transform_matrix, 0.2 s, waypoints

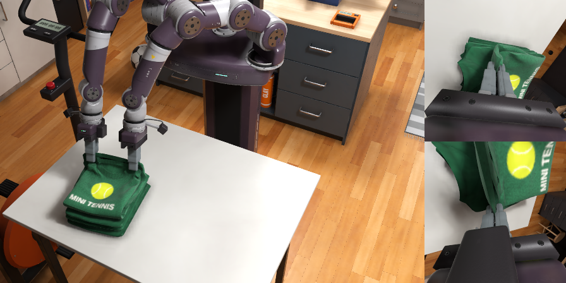R 527 -230 928, 36 4 -93, 92 12 37, 7. L 510 -85 928, 37 6 -93, 92 13 37, 7. Base. Camera 1336 534 1984, -66 -28 -69, -38 93 -1
right matrix: -0.131 0.923 0.363 0.527 0.991 0.124 0.042 -0.230 -0.006 0.365 -0.931 0.928; gripper: 0.007
left matrix: -0.140 0.920 0.367 0.510 0.990 0.126 0.063 -0.085 0.011 0.372 -0.928 0.928; gripper: 0.007
base: 0.000 0.000 0.000

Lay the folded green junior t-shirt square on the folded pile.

right matrix: -0.133 0.923 0.361 0.526 0.991 0.126 0.042 -0.231 -0.006 0.364 -0.931 0.926; gripper: 0.004
left matrix: -0.141 0.920 0.366 0.509 0.990 0.127 0.063 -0.085 0.011 0.371 -0.929 0.926; gripper: 0.005
